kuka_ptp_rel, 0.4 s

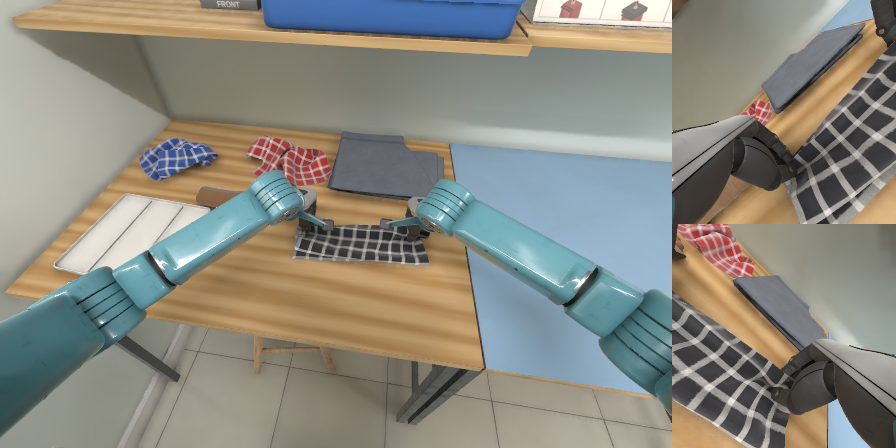R joints 62 20 -69 80 25 -70 60, 602 -90 806, -1 0 -100, 100 -1 -1, 1, tips 16 42 122, 22 58 125, 5 58 125. L joints 49 23 -50 88 17 -72 46, 595 145 806, 3 1 -100, -100 0 -3, 0, tips 16 -41 123, 20 -56 125, 4 -55 124. Torso joints 280. Base. Head 9 49. Camera 156 12 1333, 65 10 -75, 15 -99 0

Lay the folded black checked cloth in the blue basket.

R: GRIP(0.0)
R: SET_thumb({thumb_x -0.5, thumb_y 1.8, thumb_z -0.2})
L: GRIP(32.7)
L: SET_thumb({thumb_x -1.8, thumb_y 30.2, thumb_z 5.6})
L: SET_index({index_x 1.4, index_y -22.8, index_z 4.3})
L: SET_middle({middle_x -0.1, middle_y -16.6, middle_z 2.1})
